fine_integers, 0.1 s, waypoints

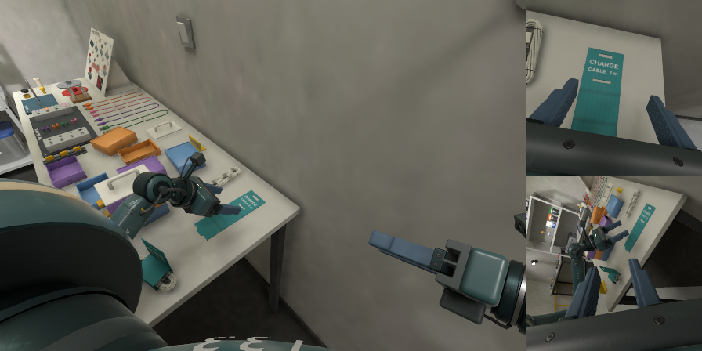R 357 -2 264, 22 91 -35, 52 -42 -75, 36. L 432 364 81, 70 -27 -66, -35 -94 2, 84. Base. Head 31 41. Camera 101 44 564, 64 39 -66, 52 -85 0
35654,-247,26375,-19348,-3960,-5872,3572,43203,36370,8122,26855,-4779,12022,8400,0,0,0,5489,7211

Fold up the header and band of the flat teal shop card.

35664,-241,26326,-19348,-3962,-5874,3572,43247,37206,6874,27297,-4441,11927,8400,-51,31,0,5365,7185
